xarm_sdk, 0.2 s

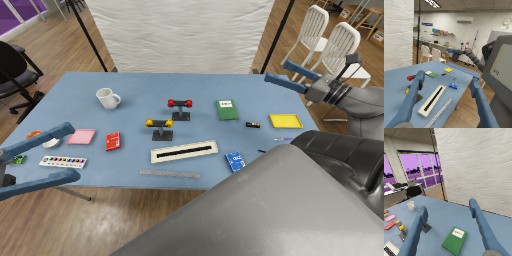R 331 -544 332, 99 14 -8, 14 -99 0, 105. L 348 110 353, -2 -100 -8, -100 2 3, 115. Camera 83 -38 637, 51 -30 -81, -51 -86 0
right.set_servo_cartesian([331.3, -544.4, 331.6, 179.8, -85.1, 8.4])
right.set_gripper_position(720)
left.set_servo_cartesian([348.0, 110.1, 353.4, 161.2, -85.0, -72.5])
left.set_gripper_position(788)

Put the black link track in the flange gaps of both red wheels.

right.set_servo_cartesian([351.8, -529.6, 303.5, 204.0, -79.9, -17.1])
left.set_servo_cartesian([372.5, 98.2, 336.4, 154.7, -79.5, -60.6])
left.set_gripper_position(720)
